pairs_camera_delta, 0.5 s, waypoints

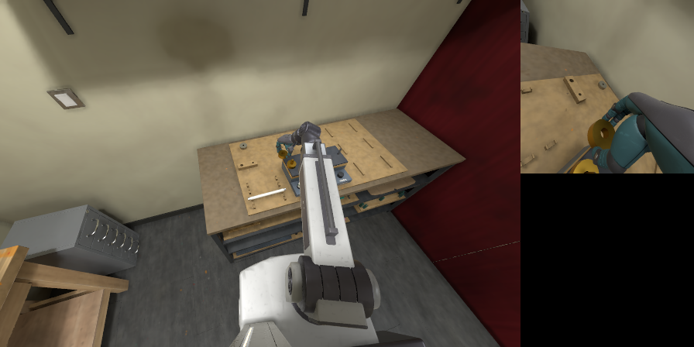R 120 -108 912, 1 60 80, -65 -60 47, 42, tips 15 17 122, 24 74 123, 6 74 123, -8 28 65, -17 31 56. Base. Camera 1658, 0 -60 -80

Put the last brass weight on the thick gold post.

position x=+53 y=+15 z=-19 rotation rx=-0.5 ry=-3.5 rz=-5.0 grip=-14 thumb thumb_x=+1 thumb_y=+18 thumb_z=-4 index index_x=-1 index_y=-9 index_z=-1 middle middle_x=+0 middle_y=-10 middle_z=-3 ring ring_x=+0 ring_y=+0 ring_z=-1 little little_x=+0 little_y=+0 little_z=+1 | base forward=+0 left=+0 turn_left=+0.0
